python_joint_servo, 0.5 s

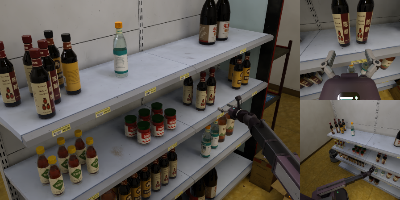R joints 85 94 125 -92 29 -89, 225 -857 433, 57 -82 -2, -82 -57 1, 70. Torso joints 467. Camera 645 664 1247, 1 -89 -45, -100 0 -1
arm.servo_j([1.478, 0.094, 0.125, -1.607, 0.509, -1.548])
arm.gripper.move(0.070)
torso.move(0.467)

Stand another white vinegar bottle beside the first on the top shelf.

arm.servo_j([1.478, 0.094, 0.125, -1.598, 0.510, -1.555])
torso.move(0.409)
